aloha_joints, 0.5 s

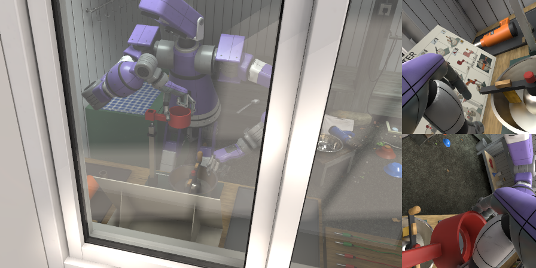R joints 87 21 -49 112 99 -89 -55, 362 57 360, 27 25 -93, -70 71 -1, 76, tips 15 2 125, 24 94 125, 6 93 125, -10 43 56. L joints 72 78 -74 111 116 -33 -51, 428 222 173, 13 -22 -97, -49 84 -26, 23, tips 15 -20 124, 15 -73 125, 7 -44 74, -10 -40 66. Torso joints 493. Base. Camera 1659 399 1087, -84 -17 -51, -22 97 5
[1.259, 1.356, -1.295, 1.939, 2.018, -0.568, -0.892, 0.24, 0.015, -0.020, 0.124, 0.015, -0.073, 0.125, 0.007, -0.044, 0.074, -0.010, -0.040, 0.066, 1.517, 0.359, -0.853, 1.951, 1.729, -1.555, -0.961, 0.80, 0.015, 0.002, 0.125, 0.024, 0.094, 0.125, 0.006, 0.093, 0.125, -0.010, 0.043, 0.056, 0.493, 0.000, 0.000, 0.000]

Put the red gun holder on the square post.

[1.258, 1.356, -1.295, 1.939, 2.019, -0.567, -0.894, 0.25, 0.015, -0.020, 0.124, 0.015, -0.074, 0.125, 0.007, -0.044, 0.075, -0.010, -0.040, 0.066, 1.503, 0.352, -0.864, 1.950, 1.708, -1.542, -0.968, 0.64, 0.016, 0.033, 0.122, 0.023, 0.077, 0.125, 0.006, 0.079, 0.124, -0.010, 0.043, 0.056, 0.493, 0.000, 0.000, 0.000]
